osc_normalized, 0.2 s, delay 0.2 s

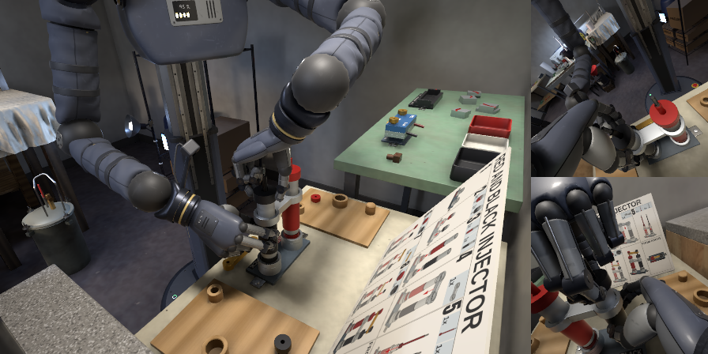R 463 -41 105, -3 82 -58, 100 4 0, 30, tips 15 24 124, 25 69 126, 6 69 125, -10 43 56, -22 42 51. L 464 -34 193, 0 0 -100, 87 49 0, 40, tips 16 -20 124, 24 -75 126, 6 -75 125, -10 -40 66, -22 -39 60. Base. Camera 883 -253 475, -78 41 -47, 49 87 -6

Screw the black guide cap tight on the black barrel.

[0.000, 0.000, 0.000, 0.000, 0.000, 0.000, 0.68, 0.000, 0.000, 0.000, 0.000, 0.000, 0.000, 0.000, 0.000, 0.000, 0.000, 0.000, 0.000, 0.000, 0.000, 0.000, 0.001, -0.011, -0.002, -0.003, 0.001, -0.320, 0.56, 0.011, -0.104, -0.028, -0.008, 0.060, -0.014, -0.001, 0.056, -0.017, 0.000, -0.001, -0.011, 0.005, 0.000, -0.009, 0.000, 0.000, 0.000]
